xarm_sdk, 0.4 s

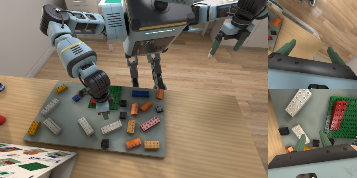R 519 -375 87, 0 -1 -100, -100 6 0, 47. L 448 205 280, 0 0 -100, 0 100 0, 110. Base. Camera 889 -331 683, -61 15 -77, 24 97 0
right.set_servo_cartesian([518.5, -374.6, 87.1, 179.8, -0.5, -93.4])
right.set_gripper_position(366)
left.set_servo_cartesian([447.7, 205.5, 279.8, 180.0, 0.0, -180.0])
left.set_gripper_position(850)
base.move(0.0, 0.0, 0.0)

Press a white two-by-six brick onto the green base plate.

right.set_servo_cartesian([571.2, -361.6, 69.5, 180.1, -0.8, -79.8])
right.set_gripper_position(390)
left.set_servo_cartesian([447.8, 205.5, 279.6, 180.0, 0.0, -180.0])
base.move(0.0, 0.1, 0.0)
